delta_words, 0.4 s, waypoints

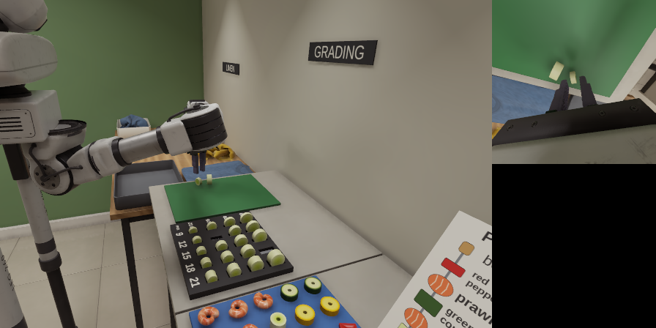R -163 413 1010, 0 100 -1, -61 -1 -79, 22. Base. Camera 492, 1 36 93, 100 -3 0

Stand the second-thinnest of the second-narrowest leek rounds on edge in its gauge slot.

R left 5 down 10 away 8 cw 2 B500500500
